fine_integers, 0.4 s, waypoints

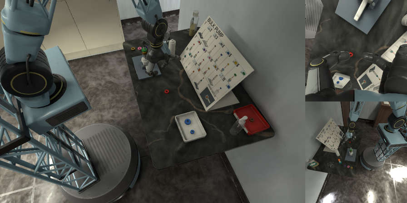R 565 -12 855, 8 -1 -100, 97 21 7, 33, tips 0 -29 158, 30 122 159, 0 27 160, -30 125 157. Camera 202 -561 1551, 27 48 -83, 84 -54 -4
56484,-1156,85461,19342,23933,674,3261,0,-2889,15757,3034,12203,15942,0,2702,15982,-3034,12454,15701

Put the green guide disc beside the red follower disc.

56794,6636,92149,16322,26480,223,3303,0,-2927,15769,3034,12564,15589,0,2717,15974,-3034,12361,15711
